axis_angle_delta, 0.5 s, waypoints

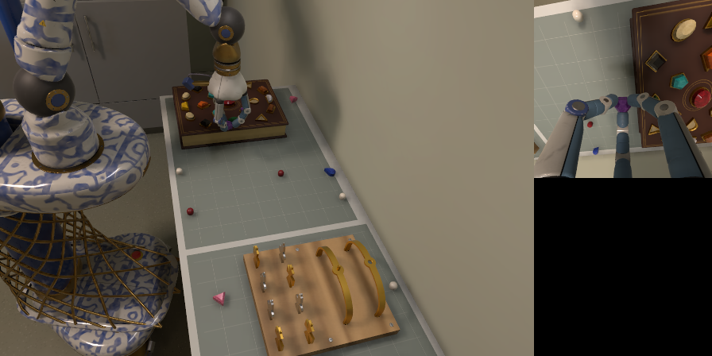R 423 124 100, 0 0 -100, 31 95 0, 17, tips 0 -17 146, 14 8 147, -16 9 146. Base. Camera 545 -653 711, -1 70 -72, 99 8 7

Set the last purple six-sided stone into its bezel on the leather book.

position: 0.1 14.0 -0.3; rotation: 0.14 0.09 -0.99 3.0; gripper: 0.2; thumb: 0.0 0.6 -0.3; index: -0.7 -0.5 -0.4; middle: 0.7 -0.4 -0.3
base: 0.0 0.0 0.0
